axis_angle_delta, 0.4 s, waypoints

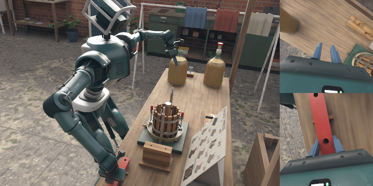R 269 -452 23, -1 42 -91, 100 1 -1, 40. L 365 416 322, 35 19 -91, 34 -94 -7, 28. Base. Camera 578 -1203 913, -24 85 -46, 95 30 5

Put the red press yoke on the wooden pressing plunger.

right position: 0.1 0.1 1.7; rotation: 0.16 -0.98 -0.15 0.1; gripper: 3.0
left position: 0.0 0.0 0.0
base: 0.0 0.0 0.0
